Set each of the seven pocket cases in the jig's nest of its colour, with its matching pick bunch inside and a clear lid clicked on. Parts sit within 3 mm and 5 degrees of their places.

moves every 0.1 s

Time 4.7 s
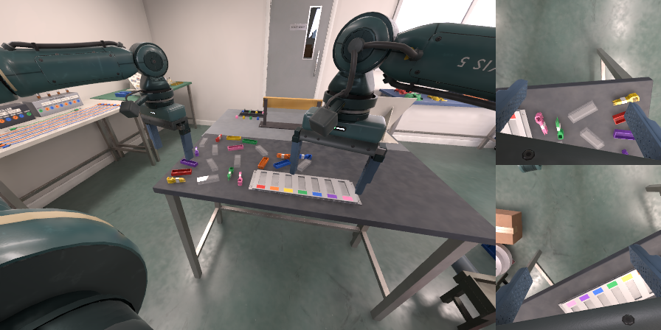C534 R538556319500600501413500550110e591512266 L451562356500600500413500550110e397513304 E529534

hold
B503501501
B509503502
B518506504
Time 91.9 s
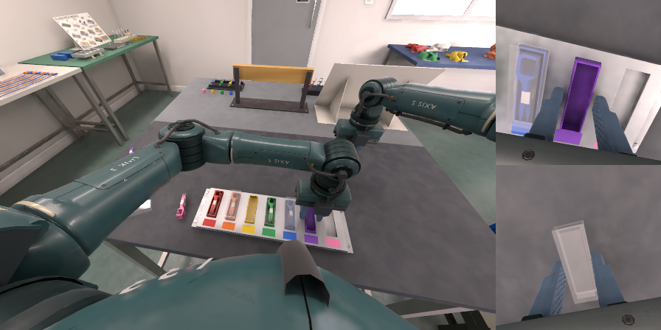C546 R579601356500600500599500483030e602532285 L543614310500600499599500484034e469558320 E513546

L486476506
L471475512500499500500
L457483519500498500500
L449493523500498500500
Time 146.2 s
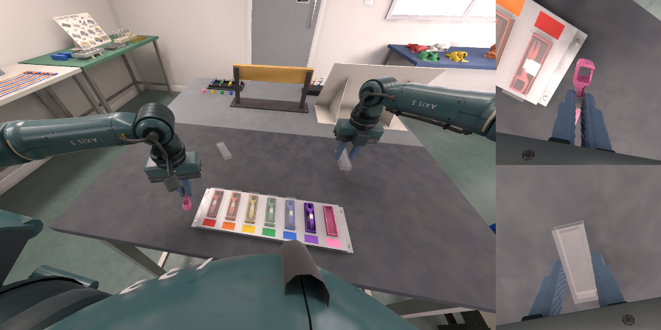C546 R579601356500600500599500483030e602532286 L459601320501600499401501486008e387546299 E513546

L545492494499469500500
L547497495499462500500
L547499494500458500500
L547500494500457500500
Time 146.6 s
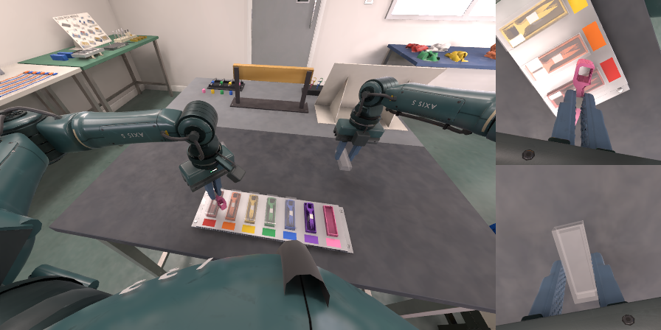C546 R579601356500600500599500483030e602532285 L482599317500600499427499431008e405549314 E513546

L547500494500456500500e545503524
L546500494500456500500
L546499495501457499500
L547500494500457499500
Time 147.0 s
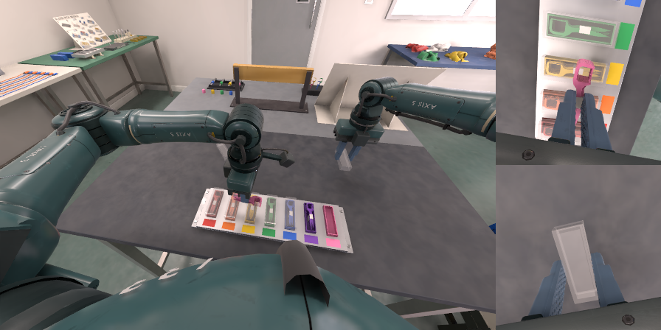C546 R579601356500600500599500483030e602532286 L502599315500600499483499401008e425551322 E513546

L547500494500456499500
L547500494500456500500
L547499494500457500500
L546499494500457500500
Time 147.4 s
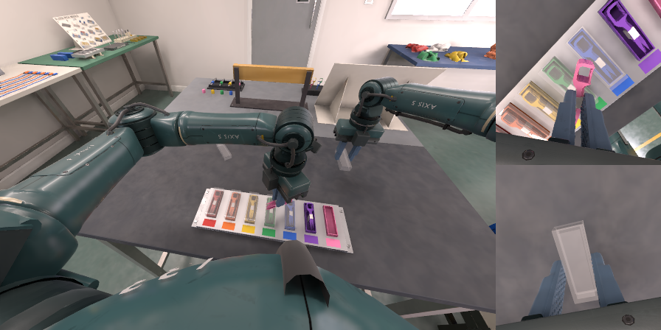C546 R579601356500600500599500483030e602532286 L520599313499600499539499408008e447553325 E513546

L546500495501456499500
L547500495501457499500
L547500494500459499500
L546500494500462499500
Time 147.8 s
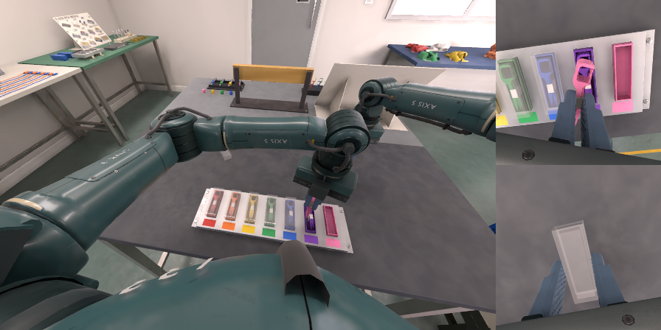C546 R579601356500600500599500483030e602532286 L543599310500600499590499456008e467554322 E513546

L541502495500470500500
L535504496501479500500
L525507498501488499500
L515509499500494499500
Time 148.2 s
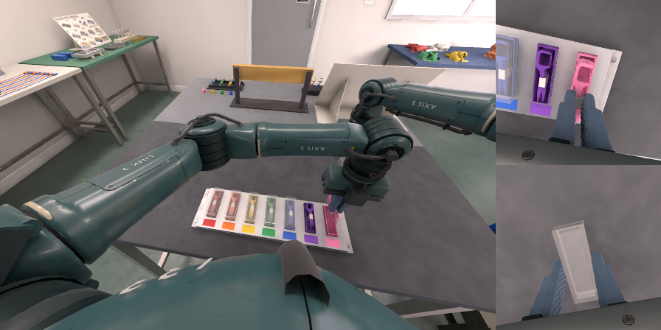C546 R579601356500600500599500483030e602532286 L556601308500600499598500483008e482554316 E513546

L506509500
L502506500
L500503500
hold
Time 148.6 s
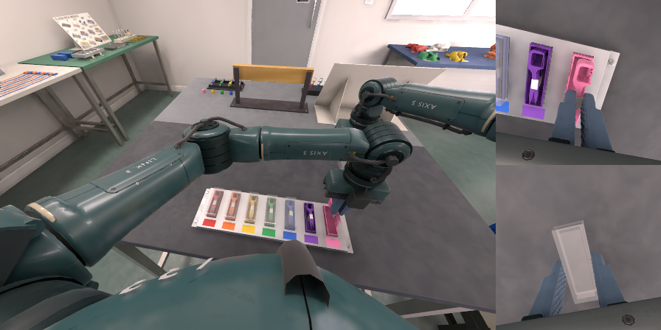C546 R579601356500600500599500483030e602532285 L557603308500600499599500484008e483555315 E513546

hold
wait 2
L500503499501500500500
L499506497
L499509496501500500500
